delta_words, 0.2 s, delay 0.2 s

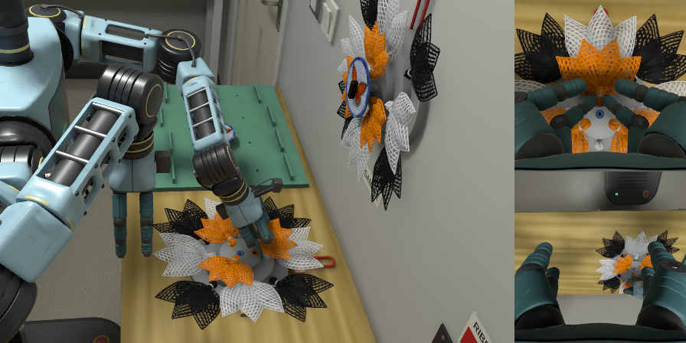R -121 625 648, 0 100 0, -16 0 99, 112, tips 19 -66 131, 19 66 131, -19 66 131, -19 -66 131. L 106 842 849, 49 87 8, 17 0 -99, 28, tips 19 22 109, 19 -22 109, -19 -11 130, -19 10 130. Base. Camera 926, 7 62 78, 99 -11 0

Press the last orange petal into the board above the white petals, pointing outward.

R right 0 L down 5 cw 1 close 1t500500500i500501500m500514493r500487494 B500500500
